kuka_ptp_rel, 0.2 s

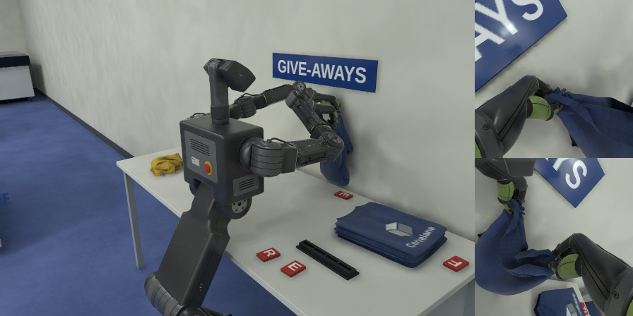R joints 81 -1 -61 81 8 -108 70, 610 12 372, 40 -14 -91, 84 -33 42, 0, tips 16 45 122, 21 57 126, 2 53 125, -12 48 122, -28 50 110. L joints 97 16 -82 29 114 -43 -32, 776 130 371, 34 -26 -90, -75 50 -43, 3, tips 24 -44 123, 21 -64 127, 4 -59 126, -13 -52 121, -27 -54 109. Torso joints 458. Base. Camera -698 -1078 828, 56 76 -34, 80 -60 -3

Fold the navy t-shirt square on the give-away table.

L: GRIP(0.0)
